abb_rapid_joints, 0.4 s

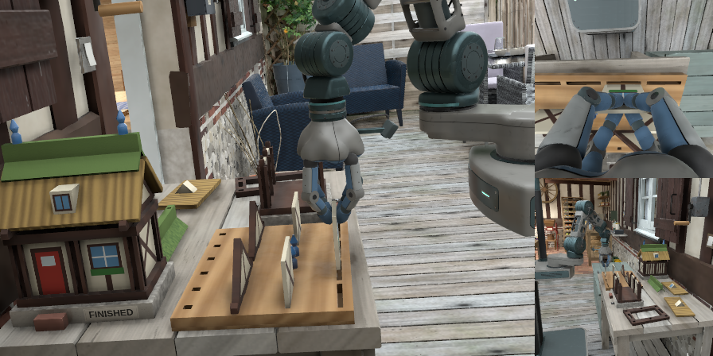R joints 38 -79 14 125 0 40 -1, 427 105 128, 0 0 -100, 74 67 1, 10, tips 0 -14 156, 14 0 157, 0 15 157, -15 0 156. Torso joints 586. Base. Camera 459 1105 460, 7 -96 -25, -99 -5 -10
MoveAbsJ [38.2,-79.5,14.3,125.0,0.1,40.5,-0.8], vmax, fine, tool0;
g_MoveTo 9.7;
Set_thumb [0.0,-13.9,155.8];
Set_index [13.5,0.0,156.8];
Set_middle [0.0,14.8,156.7];
Set_ring [-14.8,0.0,156.2];
Set_torso [585.6];
Set_base [0.0,0.0,0.0];

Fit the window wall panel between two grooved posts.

MoveAbsJ [38.2,-79.3,12.6,124.6,0.1,42.5,-1.0], vmax, fine, tool0;
g_MoveTo 0.0;
Set_thumb [0.0,-1.9,149.6];
Set_index [-8.3,0.0,143.7];
Set_middle [0.0,-6.9,143.6];
Set_ring [4.4,0.0,144.9];
